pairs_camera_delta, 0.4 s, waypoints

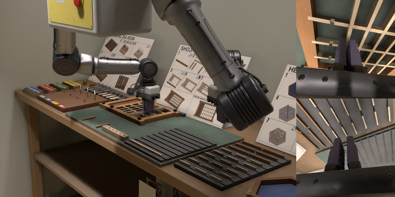R 232 59 1363, 1 96 28, -93 11 -35, 9. L 1 43 1846, 1 97 26, -59 -21 78, 4. Base. Camera 581, -1 -96 -27

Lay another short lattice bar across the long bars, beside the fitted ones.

R: position x=+0 y=+0 z=+0 grip=+1 | L: position x=+4 y=+0 z=+1 rotation rx=-0.1 ry=+0.0 rz=+0.1 grip=-4 | base forward=+0 left=+0 turn_left=+0.0
